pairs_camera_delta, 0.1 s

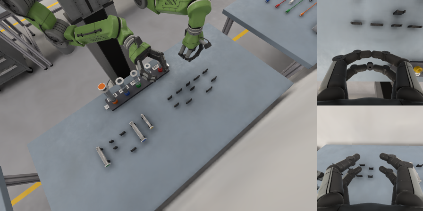R 2 -133 582, 69 72 3, -71 68 -19, 45, tips 19 -31 147, 18 30 147, -18 31 147, -18 -30 147. L 163 -247 725, 9 43 90, -78 60 -21, 0, tips 18 9 131, 18 -4 131, -18 -14 131, -18 15 130. Base. Camera 675, -7 -37 -93

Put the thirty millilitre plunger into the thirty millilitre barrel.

R: position x=-7 y=+49 z=-5 rotation rx=+7.4 ry=-6.1 rz=+2.9 grip=+1 thumb thumb_x=+0 thumb_y=+0 thumb_z=+0 index index_x=+0 index_y=+0 index_z=+0 middle middle_x=+0 middle_y=+0 middle_z=+0 ring ring_x=+0 ring_y=+0 ring_z=+0 | L: position x=-44 y=+8 z=-23 rotation rx=+1.8 ry=-5.0 rz=-5.1 thumb thumb_x=+0 thumb_y=-1 thumb_z=-1 index index_x=+0 index_y=+2 index_z=-1 middle middle_x=+0 middle_y=+3 middle_z=-1 ring ring_x=+0 ring_y=-3 ring_z=-1 | base forward=+0 left=+0 turn_left=+0.0
